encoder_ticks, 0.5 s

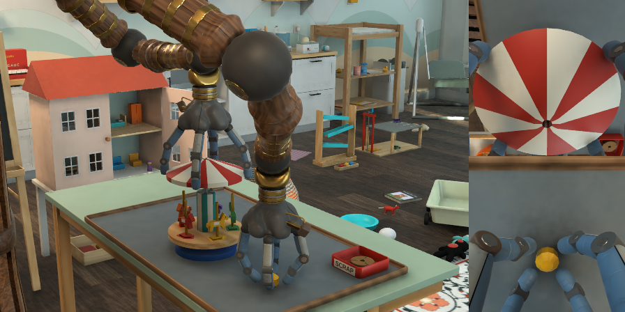R joints 58 65 -131 101 52 -60 -82, 506 -267 33, 0 0 -100, -82 57 0, 46, tips 0 -33 179, 33 0 178, 0 33 178, -32 0 178. L joints 34 53 -104 117 51 -96 -39, 459 -6 216, 0 0 -100, 57 82 0, 188, tips 0 104 180, 104 0 179, 0 -104 179, -104 0 179. Torso joints 524. Camera -140 -1477 679, 40 88 -26, 91 -42 -1
2705,2787,558,3194,2641,1369,1117,46,0,-33,179,33,0,178,0,33,178,-32,0,178,2436,2651,863,3383,2628,956,1604,188,0,104,180,104,0,179,0,-104,179,-104,0,179,524

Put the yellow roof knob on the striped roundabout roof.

2703,2782,556,3186,2637,1374,1116,33,0,-25,179,26,0,179,0,26,179,-26,0,179,2443,2633,828,3344,2596,996,1586,174,0,89,183,75,-2,184,0,-77,184,-76,-1,184,524
